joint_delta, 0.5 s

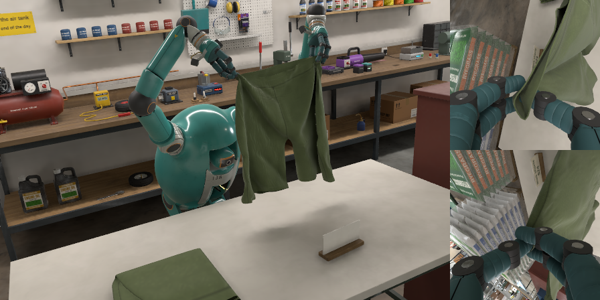R joints 160 74 -61 88 102 -105 -105, 449 -186 563, 69 22 -69, -71 37 -60, 0, tips 0 -1 142, 12 -1 143, -12 8 147. L joints 147 60 -51 55 -74 100 -151, 555 143 562, 45 -57 -69, -80 9 -59, 0, tips 0 4 141, 12 -8 144, -12 -7 144. Torso joints 389. Base. Camera 1454 -1133 781, -71 62 -33, 68 73 -8

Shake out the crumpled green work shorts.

R476530495559508530521500t500521486i500486492m500476487 L458538495582522463526500t500481488i500518491m500517491 B500500500
